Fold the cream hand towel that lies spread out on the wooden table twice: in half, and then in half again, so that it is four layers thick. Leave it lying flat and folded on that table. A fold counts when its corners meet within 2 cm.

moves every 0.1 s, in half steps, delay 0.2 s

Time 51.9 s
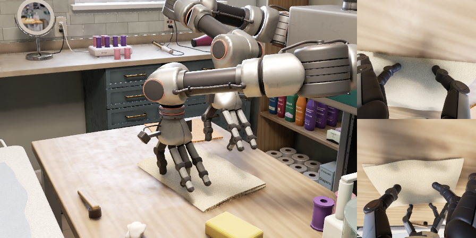C518 R529597525492599490557496418068t500457645i523602629m500542647r477602629e505517609 L499611500502600497442503582067t500544645i523400632m500459646r477397629e570538465

L500508500
L500506500
L500506500
L500506500
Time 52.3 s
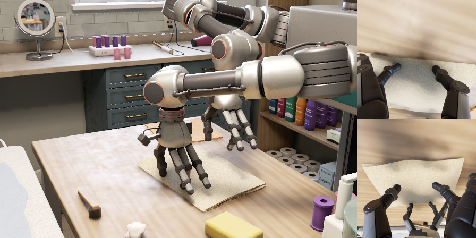C518 R529597525492599490557496418068t500457645i523602629m500542647r477602629e505517609 L499612500502600497442503582067t500543645i523400632m500459646r477397629e570539465

L500506500
hold
L500506498
Lt500501501
L500506500
hold
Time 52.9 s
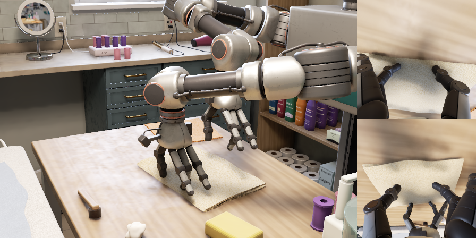C518 R529597525492599490557496418068t500457645i523602629m500542647r477602629e505517609 L499613500502600498442503582067t500543645i523400632m500458646r477397629e570539465

hold
Lt500495500i500497497m500505500
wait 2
L500508498t500495500m500505500
Lm500505500
Lt500495500
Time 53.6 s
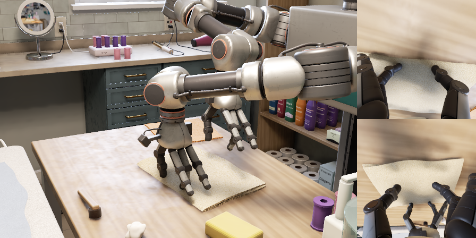C518 R529597525492599490557496418068t500457645i523602629m500542647r477602629e505517609 L499613500501600498442503582061t500542645i523401632m500463646r477397629e570539465

Lm500505500
Lt500495500m500505500
L500506498
Lt500499500m500505500
Lm500505500
Lm500505500
Lm500505500
L500508500m500505500
Lt500499500m500505500
Lm500505500
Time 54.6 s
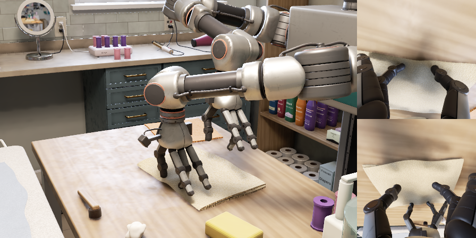C518 R529597525492599490557496418068t500457645i523602629m500542647r477602629e505517608 L499613500502600498442503582055t500541645i523401632m500468647r477397629e570539465

L500506500m500506500
hold
Lm500506499
L500508500m500506499
hold
Lm500505500
Lm500505500
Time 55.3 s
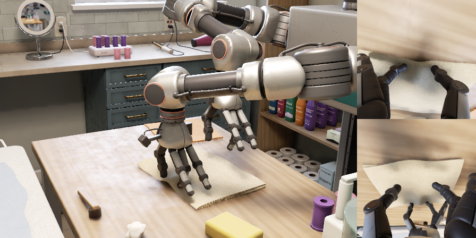C518 R529597525492599490557496418068t500457645i523602629m500542647r477602629e505517609 L499613500502600498442503582050t500541645i523401632m500473647r477397629e570539465

Lm500505500
Lm500506499
hold
Lm500506499
L500506500
Lm500505500
L500508500m500505500
Lm500505500
Lm500506499
Lm500506499
Lm500506499
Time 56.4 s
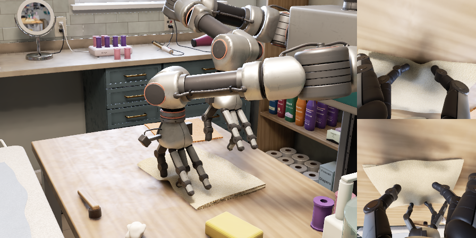C518 R529597525492599490557496418068t500457645i523602629m500542647r477602629e505517609 L499613500502600498442503582045t500541645i523401632m500479647r477397629e570539464

hold
Lm500506500
hold
Lm500506500
Lm500507499
Lt500499500m500507499
Lt500494500i500497497m500509497r500501501
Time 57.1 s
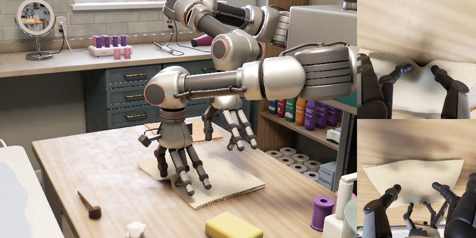C518 R529597525492599490557496418068t500457645i523602629m500542647r477602629e505517609 L499613500502600498442503582041t500541645i523401632m500483647r477397629e570539465

Lt500482497i500499499m500524488r500503503
Lt500470493i500502502m500536477r500506505
L500506498t500468491i500505504m500535476r500507506
Lt500474492i500506504m500524485r500507505
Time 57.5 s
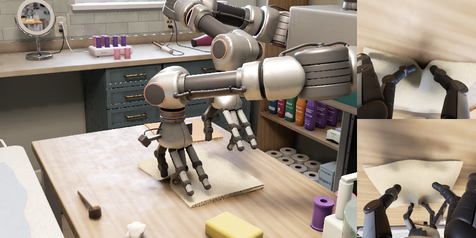C518 R529597525492599490557496418068t500457645i523602629m500542647r477602629e505517609 L499613501502600498442503582010t500531643i523403634m500503638r477400631e570540465

L500506498t500477492i500506504m500522487r500506505
Lt500477492i500505503r500507505
Lt500476491i500507504m500523485r500507504
Lt500475491i500507504
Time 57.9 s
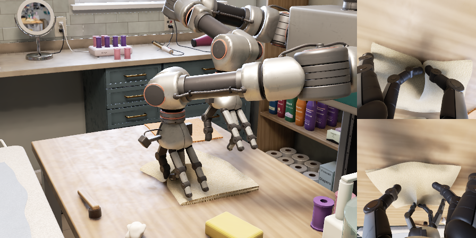C518 R529597525492599490557496418068t500457645i523602629m500542647r477602629e505517609 L499613500502600498442503582002t500527643i523410639m500507638r477407637e570540465

Li500507504m500523484r500505503
Lt500474491i500506503r500507504
L498500500500500500500i500505502r500507504
L500498498t500474490m500524483r500505502
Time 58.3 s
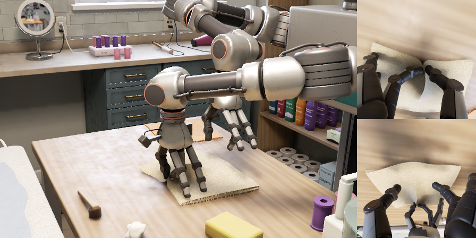C518 R529597525492599490557496418068t500457645i523602629m500542647r477602629e505517609 L499613500502600498442503582002t500527643i523417643m500507638r477415642e570540465

L500494498i500503501r500503501
L502486500t500473489r500503501
L504476502
L506468503
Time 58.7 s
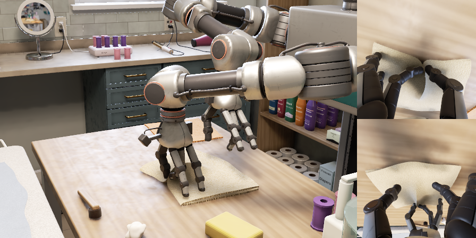C518 R529597525492599490557496418068t500457645i523602629m500542647r477602629e505517609 L499611500502600498442503582002t500527644i523422645m500507639r477421644e571538464

L508464503
L508462505
L510462505
L512462503
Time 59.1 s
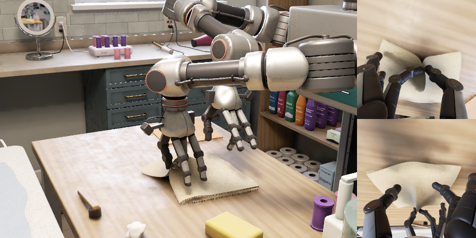C518 R529597525492599490557496418068t500457645i523602629m500542647r477602629e505517609 L501604501502600498442503582002t500527644i523422645m500507639r477422645e572534463

L512468503
L510476503
L506484503
L504494500
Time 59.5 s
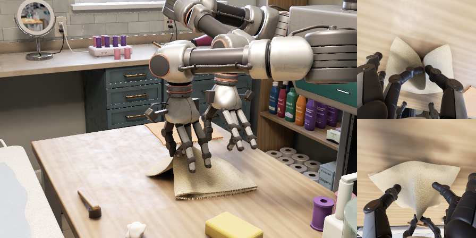C518 R529597525492599490557496418068t500457645i523602629m500542647r477602629e505517609 L503597502501600498442503582002t500527644i523422645m500507639r477422645e573530461

hold
L500500500
hold
hold
R498510500498498504500 L500498500500500498500
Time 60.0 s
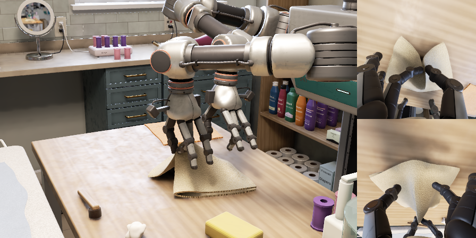C518 R529597525492599490557496418068t500457645i523602629m500542647r477602629e505517609 L504596502502600498442503582002t500527644i523422645m500507639r477422645e574530461

R494520499495498508500 L502496500502500496500
R490530497491498513500 L502494502504500496500
R490536495489498515500 L502492502505500494500
R492536495489498515500 L502492502503500494500
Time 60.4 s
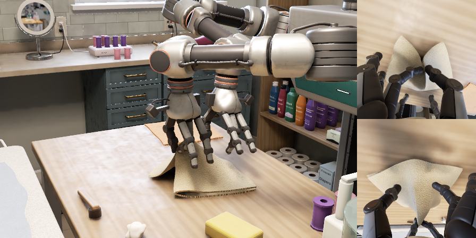C518 R527602524485598485559497419068t500457645i523602629m500542647r477602629e504519609 L504595502504600500442503582002t500527644i523422645m500507639r477422645e573530461

R492536497491498515500 L502494502503500494500
R492532495493498509500 L504494502
R494524495 L504494500502500496500
R496516498 L502496500502500496500
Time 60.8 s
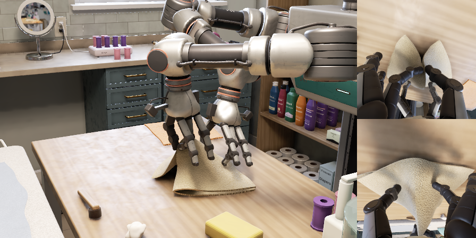C518 R525610523478595479560497420068t500457645i523602629m500542647r477602629e503525608 L505593502508600501442504582002t500527644i523422645m500507639r477422645e573530462

R498512498 L500498502
R498506498
hold
hold
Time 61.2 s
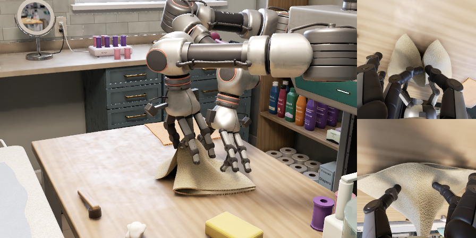C518 R525611522478595479560497420068t500457645i523602629m500542646r477602629e503527608 L505593503509600502443504582002t500527644i523422645m500507639r477422645e572530462

hold
Rm500499500
Rt500505500m500495500
hold
Rm500495500
Rt500505500m500495500
Rt500505500m500495500
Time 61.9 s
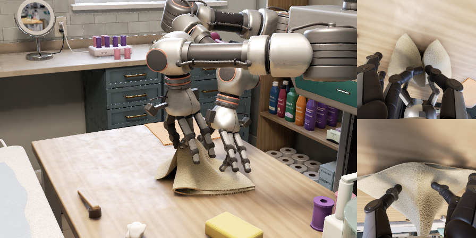C518 R525611522478595479560496420061t500460645i523602629m500538646r477602629e503527608 L505593503509600502443504582002t500527644i523422645m500507639r477422645e572530462

Rt500505500m500495500
Rt500505500m500495500
Rt500505500m500495500
Rt500505500m500495500
Rt500505500m500495500
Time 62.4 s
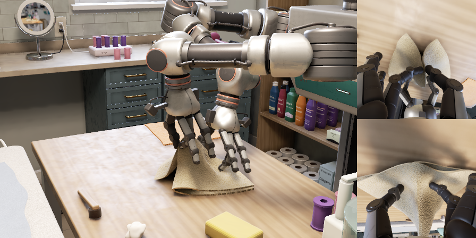C518 R525611522478595479560496420052t500465645i523602629m500534647r477602629e503527608 L505593503509600502443504582002t500527644i523422645m500507639r477422645e572530462

Rt500505500m500495500
Rt500505500m500495500
Rt500506500m500495500
Rt500506500m500495500
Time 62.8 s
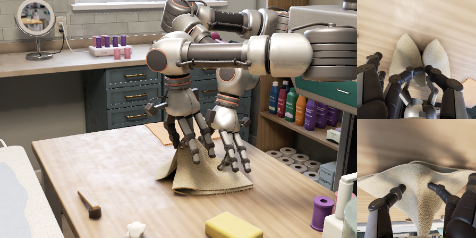C518 R525611522478595479560497420045t500468645i523602629m500531647r477602629e503527608 L505593503509600502443504582002t500527644i523422645m500507639r477422645e572530462

Rt500506500m500495500
Rt500506500m500495500
Rt500506500m500494500
Rt500506500m500494500
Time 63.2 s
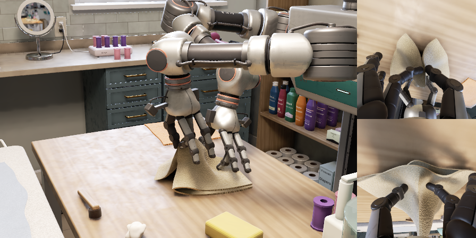C518 R525611522478595479560497420036t500474645i523602629m500528647r477602629e503527608 L505593503509600502443504582002t500527644i523422645m500507639r477422645e572530462

Rt500507499m500494499
Rt500507499m500494499
Rt500507499m500494499
hold
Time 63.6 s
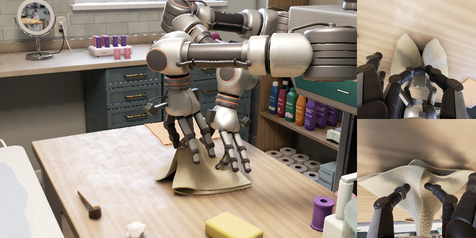C518 R525611522477595479560497420027t500479645i523602629m500524647r477602629e503527608 L505593503509600502443504582002t500527644i523422645m500507639r477422645e572530462

Rt500506500m500495500
Rt500505500m500495500
Rt500505500m500495500
Rt500506499m500494499
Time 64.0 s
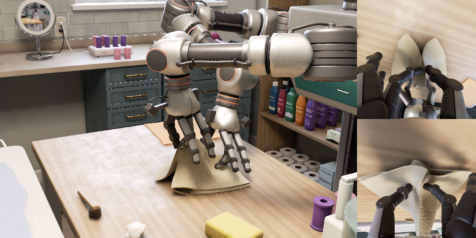C518 R525611522477595479560497420019t500484645i523602629m500521647r477602629e503527608 L505593503509600502443504582002t500527644i523422645m500507639r477422645e572530462

Rt500507499m500493499
hold
Rt500506499m500498499
Rt500508497i500499501m500487496r500499501
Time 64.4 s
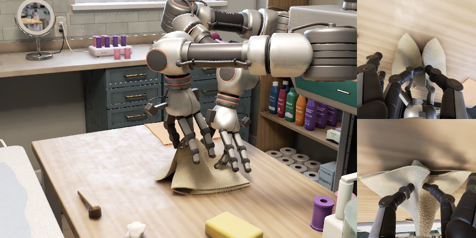C518 R525611522477595479560497420013t500488646i523602629m500519647r477602629e503527608 L505593503509600502443504582002t500527644i523422645m500507639r477422645e572530462

Rt500518491i500495504m500471487r500495504
Rt500526484i500494505m500458475r500494505
Rt500528483i500494505m500458473r500494505
Ri500494505m500460474r500494505
Ri500494505r500494505
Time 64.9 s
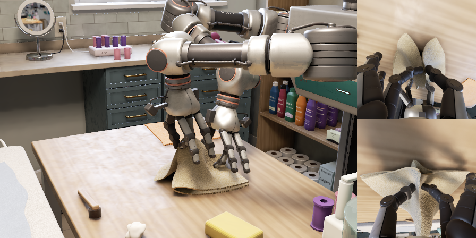C518 R525611522477595479560497420006t500491644i523598633m500515646r477598633e503527608 L505593503509600502443504582002t500527644i523422645m500507639r477422645e572530462

Ri500493505r500493505
Ri500493504r500493504
Ri500494504r500494504
Ri500494503r500494503
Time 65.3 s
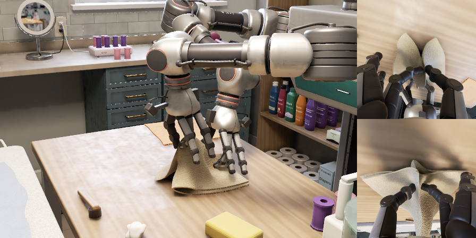C518 R525611522477595479560497420006t500491644i523591639m500515646r477591639e503527608 L505593503509600502443504582002t500527644i523422645m500507639r477422645e572530462

R500496500500502500500i500494503r500494503 L500498498
R502486498502502498500i500496502r500496502 L502494496
R507474495502504498500t500526484i500495502r500495502 L505488494502502500500
R511464491502504498500e509470489 L509486493500504500500
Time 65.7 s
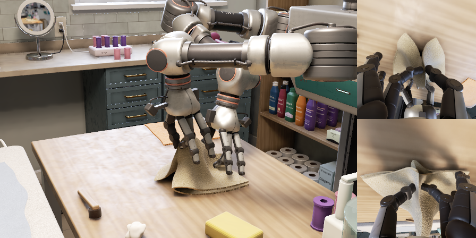C518 R525611523478595479560497420006t500491644i523583643m500515646r477583643e503526607 L505593502509600502443504582002t500527644i523422645m500507639r477422645e573530462

R519454486502506496500i500496502r500496502e511462485 L515482487500504500500
R528444478503506494500 L522478480500506500500
R539438469505508492500 L531476469500506500500
R550436462505508492500 L540476461500506502500
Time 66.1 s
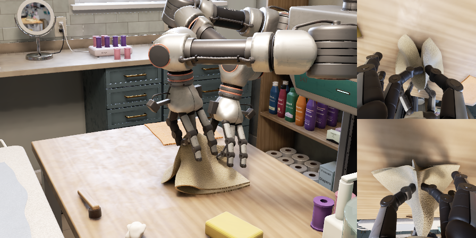C518 R529600519480596482557497418006t500491644i523579645m500515646r477579645e505519604 L508588499509600502445503584002t500527644i523422645m500507639r477422645e576527458

R560438455505508494500i500499500r500499500 L546478454500506502500
R566444452505508494500 L551478450500506500500
R562454453505508494500 L548482454
R556464459503506494500e537478449 L544486460500504498500
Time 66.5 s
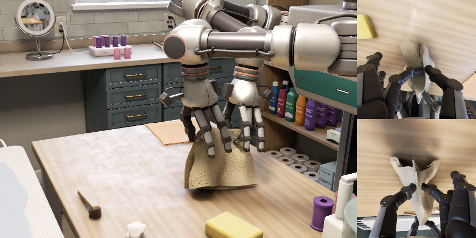C518 R540588512483598486552497415006t500491644i523577645m500515646r477577645e512511592 L516584491508600501449503586002t500527644i523422645m500507639r477422645e585524448

R545474468500504496500 L533490467500504500500
R532482477500502498500 L524492476
R519488486500502498500 L515496487500502498500
hold
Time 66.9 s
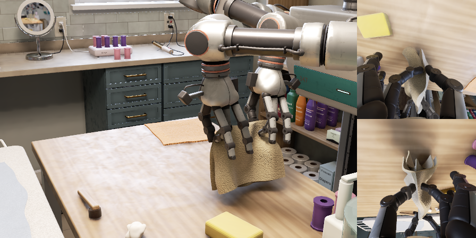C518 R551581503486598489549497413006t500491644i523577645m500514646r477577645e519508583 L525581483507600501451503587002t500527644i523422645m500507639r477422645e594523441

hold
L498502500500500500500
L500500500
hold
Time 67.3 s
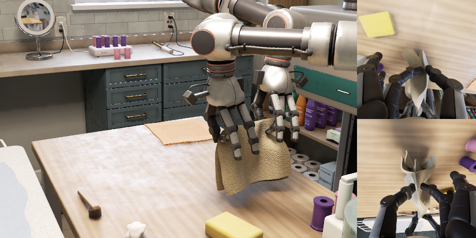C518 R553580502487598489548497412006t500491644i523577645m500515646r477577645e519508583 L526581482508600501451503587002t500527644i523422645m500507639r477422645e594523441

hold
hold
hold
hold
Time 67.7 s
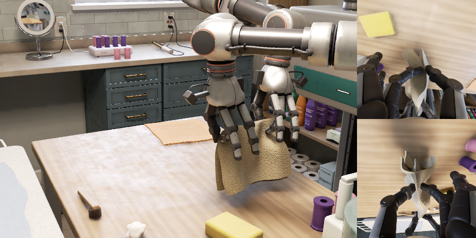C518 R553580502487598489548497412006t500491644i523577645m500515646r477577645e519508583 L526581482508600501451503587002t500527644i523422645m500507639r477422645e594523441

hold
hold
hold
hold
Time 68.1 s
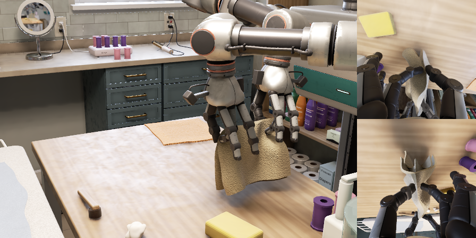C518 R553580502487598489548497412006t500491644i523577645m500515646r477577645e519508583 L526581482508600501451503587002t500527644i523422645m500507639r477422645e594523441

hold
hold
hold
hold
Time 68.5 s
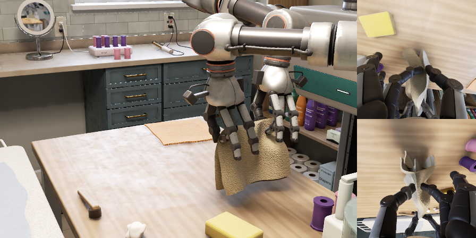C518 R553580502487598489548497412006t500491644i523577645m500515646r477577645e519508583 L526581482508600501451503587002t500527644i523422645m500507639r477422645e594523441

hold
hold
hold
hold
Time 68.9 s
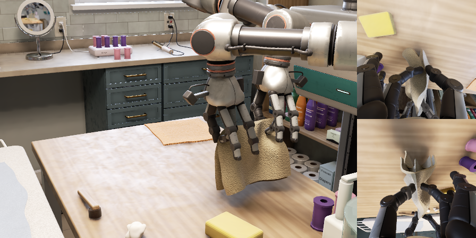C518 R553580502487598489548497412006t500491644i523577645m500515646r477577645e519508583 L526581482508600501451503587002t500527644i523422645m500507639r477422645e594523441

hold
hold
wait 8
R500500500502500496500 L500500500500500502500
R500500500505500492500 L498500500498500504500
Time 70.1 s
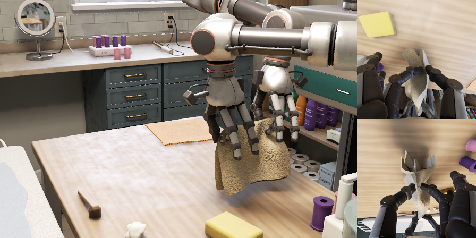C518 R553580502487598489548497412006t500491644i523577645m500515646r477577645e519508583 L526581482508600501451503587002t500527644i523422645m500507639r477422645e594523441

R500498500507500489500 L498500498497500506500
R500498500507500487500 L498500498497500506500
R500500500507498487500 L498500498498500504500
R500500500507498487500 L498500500496500504500
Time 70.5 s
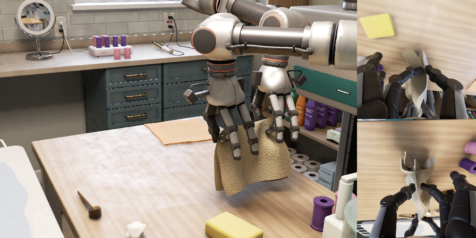C518 R553580502493600493548497412006t500491644i523577645m500515646r477577645e518510582 L526581482505600500451502587002t500527644i523422645m500507639r477422645e595523440

R500500500507500489500 L500500500496500504500
R500500500507500491500 L500500500498500504500
Le504494498
hold
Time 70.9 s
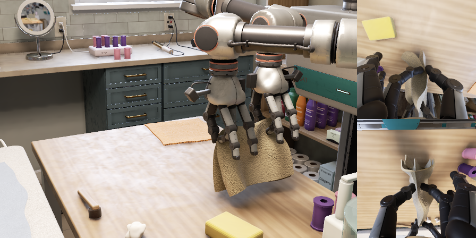C518 R553580502503600498549497413006t500491644i523577645m500515646r477577645e518513582 L526581481502600497451504587002t500527644i523422645m500507639r477422645e596522440

hold
hold
hold
hold
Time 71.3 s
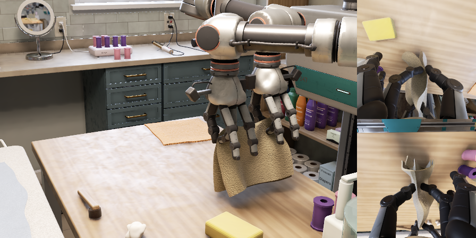C518 R553580502504600499549497413006t500491644i523577645m500515646r477577645e518513582 L526581481501600497451503587002t500527644i523422645m500507639r477422645e596522440

hold
hold
hold
hold
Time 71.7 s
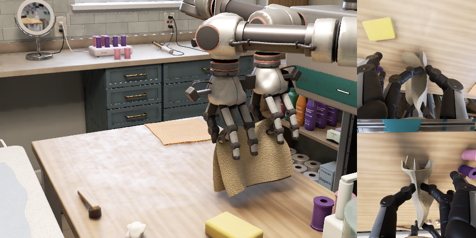C518 R553580502504600499549497413006t500491644i523577645m500515646r477577645e518513582 L526581481501600497451503587002t500527644i523422645m500507639r477422645e596522440

hold
hold
hold
hold
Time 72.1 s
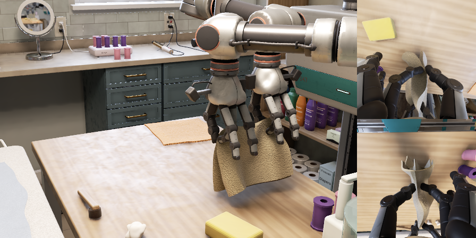C518 R553580502504600499549497413006t500491644i523577645m500515646r477577645e518513582 L526581481501600497451503587002t500527644i523422645m500507639r477422645e596522440

hold
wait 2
R493506513 L493506513
R486512527 L484512527
R478520540494500495500e470506548 L476520540494500497500
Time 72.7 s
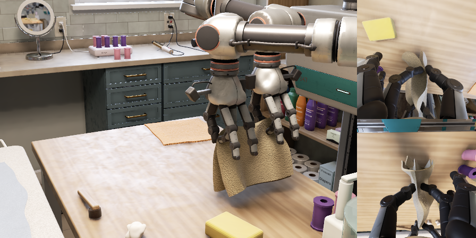C518 R553580503504600499549497413006t500491644i523577645m500515646r477577645e517513583 L526581481501600497451503587002t500527644i523422645m500507639r477422645e595522441

R472528548489500493500 L472526548488500495500
R469536554483502490500 L469532554485500491500
R469542555481502490500 L469538555481500490500
R471546558481500490500 L467542555481500490500m500525482
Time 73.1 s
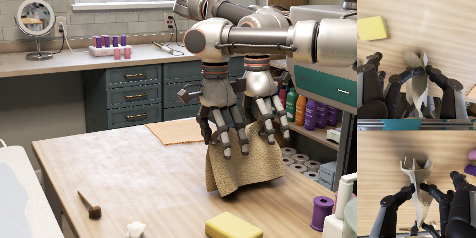C518 R548586511507600493549491413006t500491644i523577645m500515646r477577645e509517596 L520586490504600492451509587002t500527644i523422645m500507639r477422645e584523450

R471544556481500488500 L469542554481502490500
R471544556481500488500 L469542555481502490500
R471546556481500490500e481546597 L469542555481500490500
R471546556481502490500 L469540557481500492500m500525481
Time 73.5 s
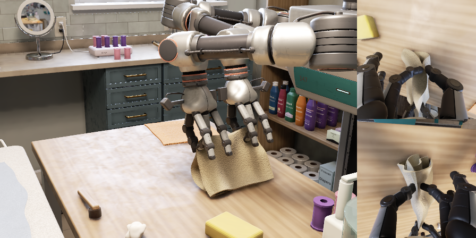C518 R541597525516596477547472416005t500492644i523577645m500515646r477577645e500528618 L513596504514596476454528584002t500527644i523422645m500507640r477422645e570526468

R471542556481502490500 L469540555481500492500
R473536552483500490500 L472532550483500492500
R476530544485500493500 L474526544485500493500
R481522534489500493500 L481520532488502495500
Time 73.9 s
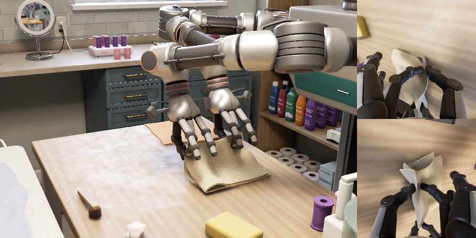C518 R535605535522591465544459420005t500492644i523577645m500515646r477577645e499539640 L507603514520591464455541579002t500527644i523422645m500507640r477422645e560533490

R486516527492500495500 L488514525490502495500
R491508513496500498500 L493506513
R498504504
hold
